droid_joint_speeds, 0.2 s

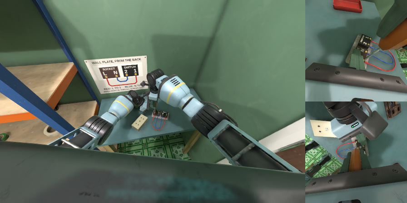R joints 71 -10 -56 48 43 -96 -33, 533 35 943, 3 -1 -100, 98 -19 3, 23. L joints 54 2 -26 35 76 -71 -90, 565 31 844, 5 -80 -59, -100 -6 0, 0. Torso joints 519. Base. Head 6 47. Camera 86 8 1443, 68 7 -73, 10 -100 0

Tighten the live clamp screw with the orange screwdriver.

[0.02, -0.02, 0.00, -0.08, 0.00, 0.03, -0.04, 1.00, 0.00, 0.00, 0.00, -0.01, 0.00, 0.00, 0.00, 1.00, 0.000, 0.000, 0.000, 0.00, 0.00, 0.00]
